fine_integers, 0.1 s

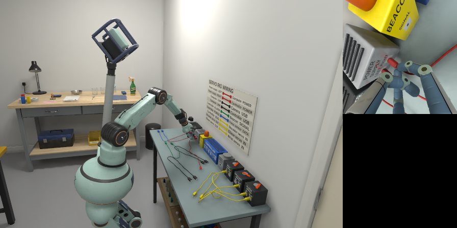R 593 371 41, 50 0 -87, -87 0 -50, 13, tips 0 28 102, 8 -2 141, -7 -1 141. Base. Camera -15 -1162 795, 25 92 -32, 97 -25 3
59314,37054,4116,-19252,19321,-5183,1289,0,2805,10249,766,-151,14087,-736,-131,14135,0,0,0

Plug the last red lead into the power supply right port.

59222,37040,4137,-19257,19321,-5182,2369,0,2805,10049,1507,298,14041,-1502,340,14120,-7,13,1
